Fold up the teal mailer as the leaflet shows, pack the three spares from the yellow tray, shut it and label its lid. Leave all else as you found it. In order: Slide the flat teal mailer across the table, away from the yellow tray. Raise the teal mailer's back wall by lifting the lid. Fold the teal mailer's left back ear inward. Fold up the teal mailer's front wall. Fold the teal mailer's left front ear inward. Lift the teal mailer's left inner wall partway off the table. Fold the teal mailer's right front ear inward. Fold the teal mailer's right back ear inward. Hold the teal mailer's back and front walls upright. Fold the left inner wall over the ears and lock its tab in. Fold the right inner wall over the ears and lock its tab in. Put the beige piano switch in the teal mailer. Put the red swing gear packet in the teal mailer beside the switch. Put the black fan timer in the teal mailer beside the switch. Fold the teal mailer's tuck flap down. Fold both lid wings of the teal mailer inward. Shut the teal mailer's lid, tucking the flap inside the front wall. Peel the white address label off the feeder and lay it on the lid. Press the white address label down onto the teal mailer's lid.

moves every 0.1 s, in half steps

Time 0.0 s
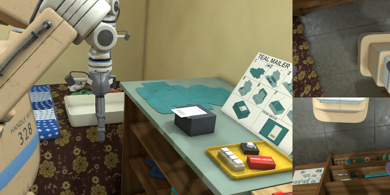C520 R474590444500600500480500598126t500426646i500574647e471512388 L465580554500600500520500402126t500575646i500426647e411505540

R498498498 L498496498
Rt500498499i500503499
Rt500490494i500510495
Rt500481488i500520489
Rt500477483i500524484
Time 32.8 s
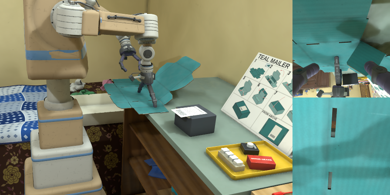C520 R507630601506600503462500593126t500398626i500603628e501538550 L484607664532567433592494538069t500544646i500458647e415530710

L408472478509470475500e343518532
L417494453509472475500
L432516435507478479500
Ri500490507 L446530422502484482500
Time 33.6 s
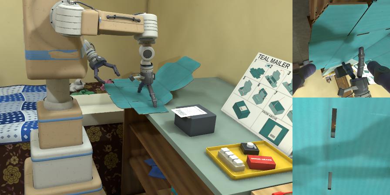C520 R507630600506600503462500593126t500398626i500602628e501538550 L459618637567551447572468561074t500546646i500455647e385546712

L503562434512486500500e556592475
Rt500501501 L513548461513488508500
L519530492511492508500
L527516508
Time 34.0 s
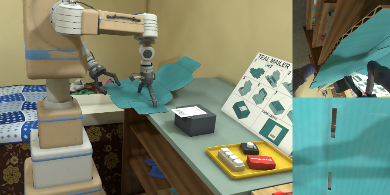C520 R507630601506600503462500593126t500398626i500602628e501538550 L462627632569558457569465563074t500546646i500455647e394560708

L531496508
L520472503500502500500
L508456499496506501500
L510450501492510501500
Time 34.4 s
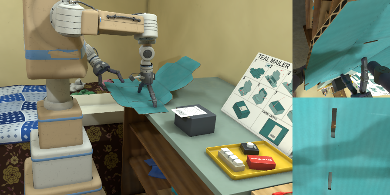C520 R507630601506600503462500593126t500398626i500602628e501538550 L466622633568558454571466562077t500546646i500452647e396556709

L518450502490512501500
L524454505494510503500i500503500
L529458508497506506500i500505500
L537464509503500506500i500507500
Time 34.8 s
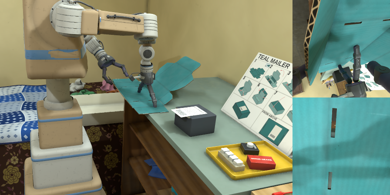C520 R507630600506600503462500593126t500398626i500602628e501538550 L472613634563558448575470559080t500546646i500449647e397548711

L543472510509496507500
L547482510513496508500i500510500
L551490511517500510500i500511500e568468493
L553498509522502513500i500512500e585462485
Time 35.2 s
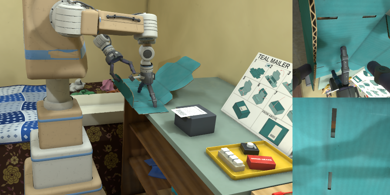C520 R507630600506600503462500593126t500398626i500602628e501538550 L481611637559566455577469556079t500546646i500450646e407543711

L554508507530502514500i500512500
L548516504534500515500i500512500
L540518505532500514500i500512500
L524512503
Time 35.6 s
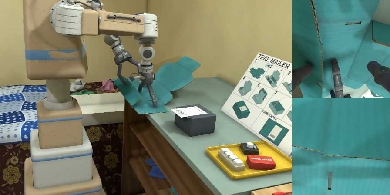C520 R507630600506600503462500593126t500398626i500602628e501538550 L489613638551580469582467547080t500546646i500449646e426535704

L503504504504498499500i500514500
L475494505483496488500i500517500
L453484508468496480500i500517500
L440484514468496480500
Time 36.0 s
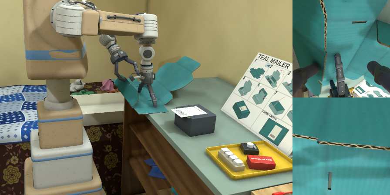C520 R507630601506600503462500593126t500398626i500602628e501538550 L483611639558570458578468554068t500546646i500461646e416539709

L435494522476494483500
L436502526483496488500i500503500
L438506538489494494500i500500501
L446506561491482511500i500497501
